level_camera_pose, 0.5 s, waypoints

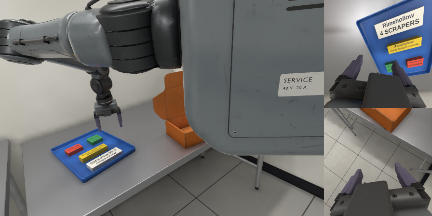R 464 328 716, -49 87 9, 17 0 98, 94. L -276 373 781, -4 99 12, -95 0 -32, 85. Base. Camera 490, -3 36 93, 100 9 0
R616582429451587509517500598094 L431593445496599512405500468085 B500500500

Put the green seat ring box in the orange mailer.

L406595452509597522409500541085
